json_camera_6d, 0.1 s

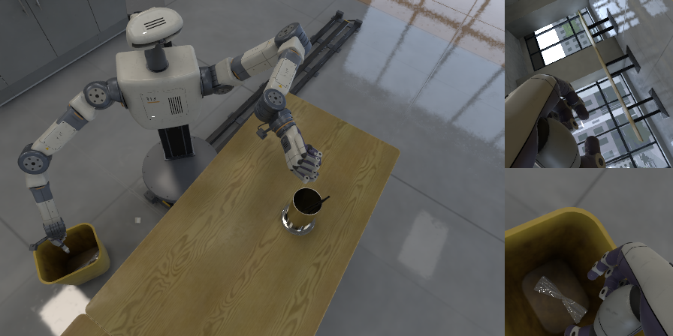R -900 376 1472, 13 75 65, -84 -27 48, 42, tips 15 8 124, 15 86 126, 6 43 74, -10 40 66, -22 39 60. L 185 5 837, 89 42 19, 27 -81 51, 11, tips 17 -28 106, 18 -66 108, 7 -43 74, -10 -41 66, -21 -39 59. Base. Camera 1858, 8 -51 -86
{"right": {"position": [-0.900, 0.376, 1.472], "rotation": [-0.532, 0.607, -0.591, -0.837, -0.271, 0.475], "gripper": 0.042, "thumb": [0.015, 0.008, 0.124], "index": [0.015, 0.086, 0.126], "middle": [0.006, 0.043, 0.074], "ring": [-0.010, 0.040, 0.066], "little": [-0.022, 0.039, 0.060]}, "left": {"position": [0.185, 0.005, 0.837], "rotation": [-0.373, 0.401, 0.837, 0.273, -0.815, 0.512], "gripper": 0.011, "thumb": [0.017, -0.028, 0.106], "index": [0.018, -0.066, 0.108], "middle": [0.007, -0.043, 0.074], "ring": [-0.010, -0.041, 0.066], "little": [-0.021, -0.039, 0.059]}, "base": [0.000, 0.000, 0.000]}

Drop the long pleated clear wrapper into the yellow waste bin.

{"right": {"position": [-0.896, 0.354, 1.434], "rotation": [-0.532, 0.609, -0.588, -0.837, -0.270, 0.476], "gripper": 0.042, "thumb": [0.015, 0.008, 0.124], "index": [0.015, 0.086, 0.126], "middle": [0.006, 0.043, 0.074], "ring": [-0.010, 0.040, 0.066], "little": [-0.022, 0.039, 0.060]}, "left": {"position": [0.185, 0.005, 0.837], "rotation": [-0.374, 0.400, 0.837, 0.273, -0.815, 0.512], "gripper": 0.011, "thumb": [0.017, -0.028, 0.107], "index": [0.018, -0.066, 0.107], "middle": [0.007, -0.043, 0.074], "ring": [-0.010, -0.040, 0.066], "little": [-0.021, -0.039, 0.060]}, "base": [0.000, 0.000, 0.000]}
